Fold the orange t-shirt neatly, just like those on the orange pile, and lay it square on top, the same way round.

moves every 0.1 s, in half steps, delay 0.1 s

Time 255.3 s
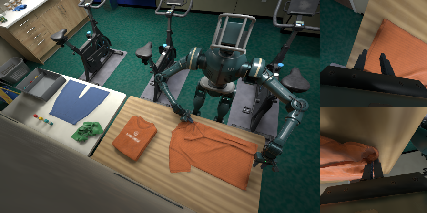C558 R537816395561574473541500591005e470746472 L628784293487595472403494525035e681717366

R497490499
R497484497
R497478497
R495474498
R495474498
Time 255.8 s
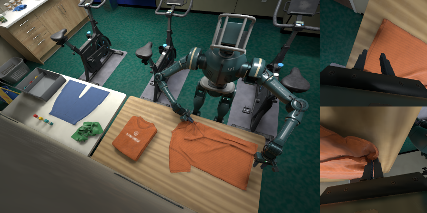C558 R536812395561575473541500591005e469744472 L628784293487595472403494525035e681717366

R492476497
R492476497
R491476500
R489478501
R491482500
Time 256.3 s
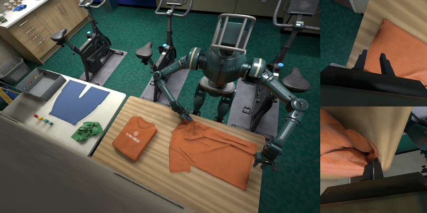C558 R533806395561575473541500591005e468741474 L628784293487595472403494525035e681717366

R493486499
R494492501
R496496500
hold
hold
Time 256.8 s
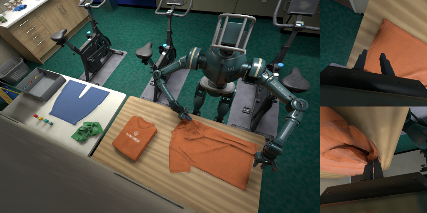C558 R532803395561575473541500591005e467739475 L628784293487595472403494525035e681717366

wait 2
R499500503
R495500504
R490502507
R486502509
R487504510
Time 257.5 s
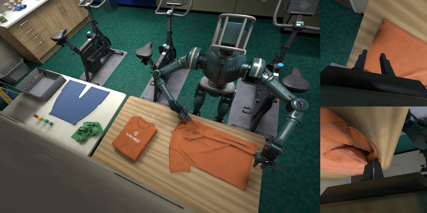C558 R530803396561575473541500591005e466739476 L628784293487595472403494525035e681717366

R487506510
R489510509
R491514509
R493516510
R494514507
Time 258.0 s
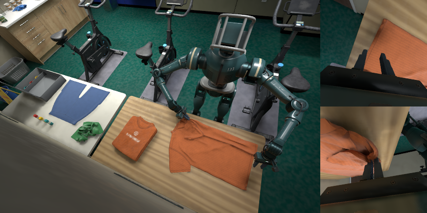C558 R528806398561575473541500591005e466738479 L628784293487595472403494525035e681717366

R497512503
R499510503
R499506503
hold
hold
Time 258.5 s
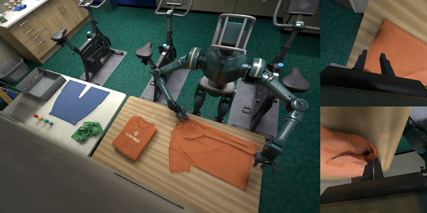C558 R527808399561574473541500591005e466739479 L628784293487595472403494525035e681717366

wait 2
R500502500
R500506500
R501512502
R502514504
R502516504
R500518504
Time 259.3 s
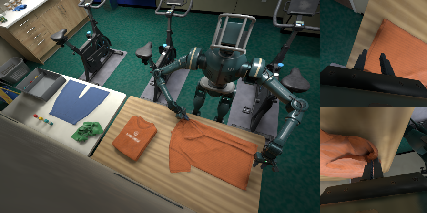C558 R527810399561575473541500591005e467740479 L628784293487595472403494525035e681717366

R499518503
R501516502
R501512502
R499508503500500500510
R498504501500500500505
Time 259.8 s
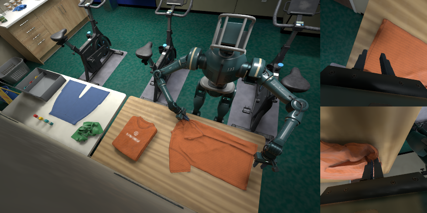C558 R527815400561574473541500591005e468742479 L628784293487595472403494525035e681717366

R500502500
hold
R500500500500500500497
R498500501
R496500502500500500504
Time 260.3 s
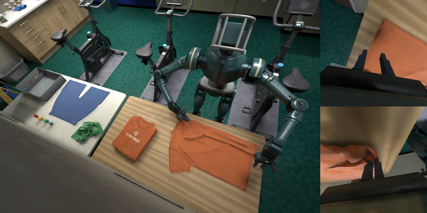C558 R527815400561574473541500591005e468742479 L628784293487595472403494525035e681717366

R493500503
R491500504
R489500505
R487500506
R487500506
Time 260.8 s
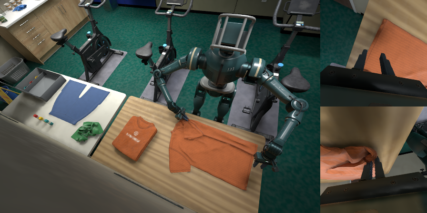C558 R525815401561574473541500591009e468741480 L628784293487595472403494525035e681717366

R487500506
R489500505
R491500504
R494500505
R495500504
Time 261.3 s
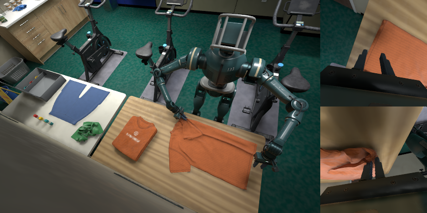C558 R522815403561574473541500591009e467740482 L628784293487595472403494525035e681717366

R496500502
hold
hold
hold
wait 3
R500500500500500500507
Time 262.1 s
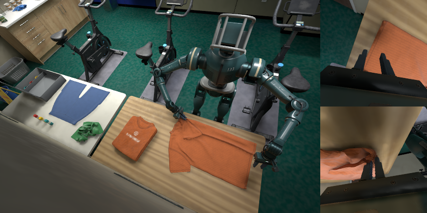C558 R522815403561574473541500591009e467740483 L628784293487595472403494525035e681717366

hold
R500498500500500500509
hold
R498498501
R496496502
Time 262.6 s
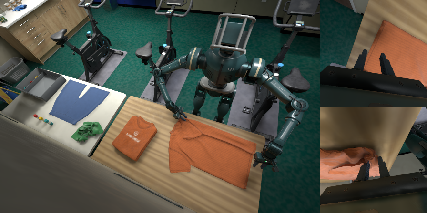C558 R522815403561574473541500591024e467740483 L628784293487595472403494525035e681717366

R496496502500498500490
R498490501
R500480500e494484501
R498466501500500500508
R496456502500502500513
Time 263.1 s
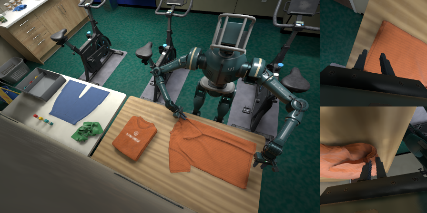C558 R521812403561574473540500592014e466738483 L628784293487595472403494525035e681717366

R490450498504508505500
R479448492511514510503
R469450481515518513500
R463456473517522514503
R463464468516524515500
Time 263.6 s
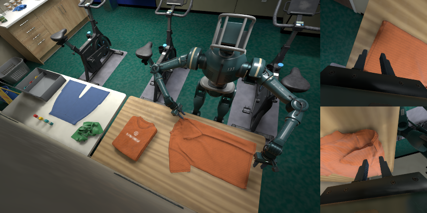C558 R516798401552581473550497586033e464731484 L628784293487595472403494525035e681717366

R468470469513526514500
R471474470512528512500
R471476470512530512505
R470478468510530513500
R472482467510528513500
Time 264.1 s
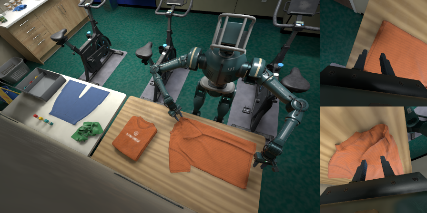C558 R507791392534590472571494570038e463728479 L628784293487595472403494525035e681717366

R475488470512526512500
R479492472509522511500
R483496477506518508500e502494471
R488498484505512506503
R494498492503506503500
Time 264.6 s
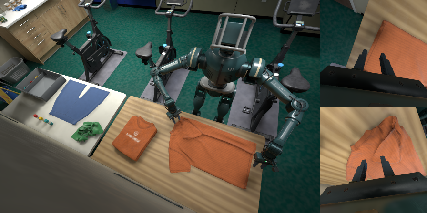C558 R501788385520595474584497554038e463728470 L628784293487595472403494525035e681717366

R497500497
hold
hold
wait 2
B502501500
B508507500
